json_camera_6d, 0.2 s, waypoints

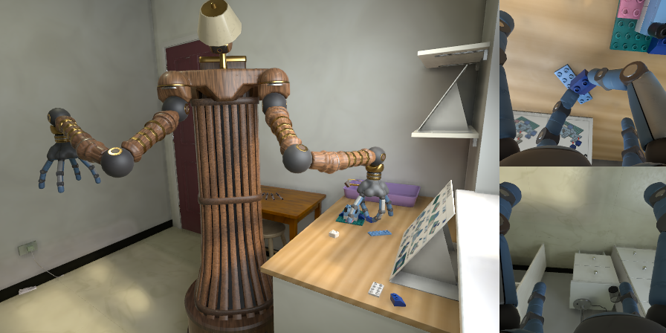R -791 71 1227, 4 98 20, 26 18 -95, 195, tips 0 -110 179, 109 0 179, 0 109 179, -109 0 179. L 554 230 1274, 2 98 21, -32 -19 93, 25, tips 0 23 177, 117 0 176, 1 -21 177, -115 0 177. Base. Camera 566, -4 -98 -20
{"right": {"position": [-0.791, 0.071, 1.227], "rotation": [0.964, -0.088, 0.250, 0.262, 0.179, -0.948], "gripper": 0.195, "thumb": [0.000, -0.110, 0.179], "index": [0.109, 0.000, 0.179], "middle": [0.000, 0.109, 0.179], "ring": [-0.109, 0.000, 0.179]}, "left": {"position": [0.554, 0.230, 1.274], "rotation": [-0.947, 0.083, -0.310, -0.321, -0.189, 0.928], "gripper": 0.025, "thumb": [0.000, 0.023, 0.177], "index": [0.117, 0.000, 0.176], "middle": [0.001, -0.021, 0.177], "ring": [-0.115, 0.000, 0.177]}, "base": [0.000, 0.000, 0.000]}

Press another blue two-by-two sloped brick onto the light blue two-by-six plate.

{"right": {"position": [-0.790, 0.071, 1.227], "rotation": [0.964, -0.087, 0.250, 0.262, 0.179, -0.948], "gripper": 0.195, "thumb": [0.000, -0.110, 0.179], "index": [0.109, 0.000, 0.179], "middle": [0.000, 0.109, 0.179], "ring": [-0.109, 0.000, 0.179]}, "left": {"position": [0.594, 0.251, 1.257], "rotation": [-0.984, 0.068, -0.167, -0.177, -0.187, 0.966], "gripper": 0.010, "thumb": [0.000, 0.002, 0.165], "index": [0.116, 0.000, 0.176], "middle": [0.000, 0.009, 0.157], "ring": [-0.116, 0.000, 0.177]}, "base": [0.000, 0.000, 0.000]}
